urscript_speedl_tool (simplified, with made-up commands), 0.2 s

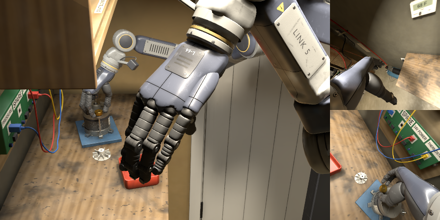R -212 703 1270, 1 100 1, -84 1 -55, 29, tips 15 25 124, 24 69 125, 6 68 125, -10 41 59, -22 40 54. L -5 325 497, -8 100 6, 66 1 75, 96, tips 15 12 123, 21 -106 124, 4 -106 125, -13 -107 122, -28 -104 102. Base. Camera 1678, 0 48 88, 100 0 0

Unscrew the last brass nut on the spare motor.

right: speedl(in_tool([0.001, 0.004, -0.003, 0.03, 0.02, 1.97]), a=5)
right: rq_move(178)
right: set_thumb([0.000, 0.000, 0.000])
right: set_index([0.000, 0.000, 0.000])
right: set_middle([0.000, 0.000, 0.000])
right: set_ring([0.001, -0.004, 0.019])
right: set_little([0.002, 0.003, 0.009])
left: speedl(in_tool([-0.001, -0.004, 0.002, 0.00, 0.00, 0.00]), a=5)
left: rq_move(0)
left: set_thumb([0.000, 0.000, 0.000])
left: set_index([0.000, 0.000, 0.000])
left: set_middle([0.000, 0.000, 0.000])
left: set_ring([0.000, 0.000, 0.000])
left: set_little([0.000, 0.000, 0.000])
set_base([0.000, 0.000, 0.00])
